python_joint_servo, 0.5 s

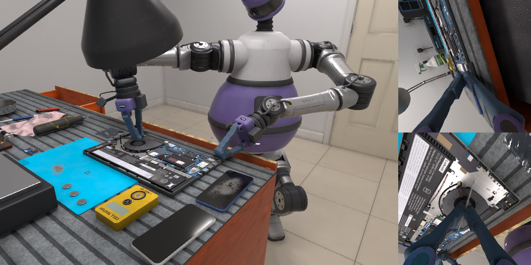R joints 69 89 -65 105 97 -90 -52, 399 -495 795, 5 13 -99, -93 37 0, 1. L joints 77 -5 -94 77 27 -29 147, 523 -267 784, 47 -79 -39, -20 33 -92, 0. Torso joints 39. Camera 1191 -418 1126, -92 13 -38, 13 99 1
right.servo_j([1.208, 1.550, -1.127, 1.826, 1.697, -1.568, -0.908])
right.gripper.move(0.001)
left.servo_j([1.341, -0.086, -1.642, 1.345, 0.470, -0.498, 2.566])
left.gripper.move(0.000)
torso.move(0.039)

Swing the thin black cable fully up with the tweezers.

right.servo_j([1.234, 1.471, -1.098, 1.751, 1.676, -1.628, -0.905])
right.gripper.move(0.000)
left.servo_j([1.340, -0.088, -1.647, 1.339, 0.472, -0.497, 2.564])
